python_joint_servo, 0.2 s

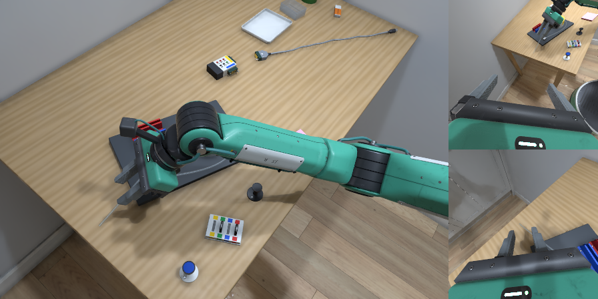R joints 50 9 -45 84 -130 70 -11, 705 73 108, 37 59 -72, 85 -52 1, 36. L joints 13 58 17 119 88 -82 138, 533 403 279, 58 -51 -63, -80 -48 -36, 110. Torso joints 612. Camera 387 200 705, 34 -46 -82, -73 -68 8
right.servo_j([0.871, 0.157, -0.790, 1.464, -2.277, 1.215, -0.187])
right.gripper.move(0.036)
left.servo_j([0.230, 1.017, 0.299, 2.077, 1.534, -1.428, 2.400])
left.gripper.move(0.110)
torso.move(0.612)

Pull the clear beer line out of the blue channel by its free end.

right.servo_j([0.870, 0.169, -0.789, 1.563, -2.363, 1.272, -0.026])
left.servo_j([0.232, 1.018, 0.296, 2.076, 1.533, -1.428, 2.401])
